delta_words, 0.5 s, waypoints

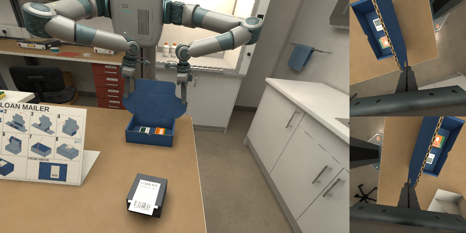R -229 406 843, -14 99 -1, 8 0 -100, 2. L 90 407 824, 13 99 -3, 20 0 98, 2. Base. Camera 1388, 5 52 85, 100 -9 0

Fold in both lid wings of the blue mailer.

R right 29 down 3 near 45 tipaway 2 ccw 62 tipright 2 close 2 L left 34 down 2 near 41 tipaway 2 cw 61 tipleft 1 close 2 B500500500
